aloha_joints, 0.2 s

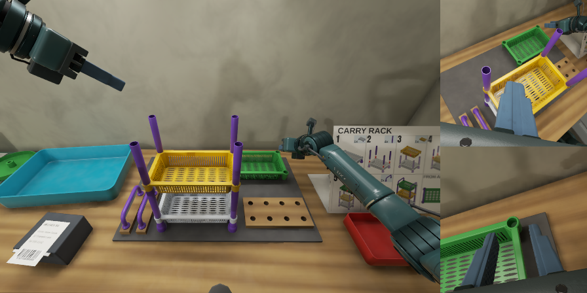R joints 50 29 -40 64 -143 48 26, 720 -269 901, 75 9 -65, -1 -99 -15, 37. L joints 83 57 -42 109 -85 84 8, 483 202 1237, 52 -52 -68, -71 -71 0, 0. Torso joints 408. Base. Head 0 36. Camera 117 0 1352, 81 0 -59, 0 -100 0
[1.456, 0.998, -0.733, 1.905, -1.488, 1.468, 0.131, 0.00, 0.880, 0.501, -0.705, 1.123, -2.503, 0.840, 0.448, 0.33, 0.408, 0.000, 0.000, 0.000, 0.000, 0.631]

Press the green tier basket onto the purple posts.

[1.456, 0.998, -0.733, 1.905, -1.488, 1.468, 0.131, 0.00, 0.875, 0.493, -0.708, 1.113, -2.510, 0.828, 0.450, 0.33, 0.408, 0.000, 0.000, 0.000, 0.001, 0.631]
